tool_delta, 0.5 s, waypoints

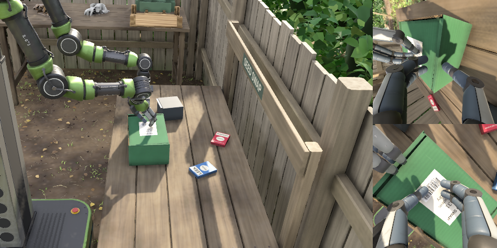R -115 925 1513, 35 90 24, 80 -15 -59, 23, tips 0 -21 146, 12 19 147, -12 19 146. L -136 933 1612, 11 64 -76, -10 77 63, 28, tips 0 23 145, 12 -22 147, -12 -22 147. Base. Camera 1048, 3 52 85, 100 -6 0

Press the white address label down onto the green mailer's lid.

R519488489500500500508t500492502i500502500m500502500 L500507479500499499504t500503500i500497500m500497500
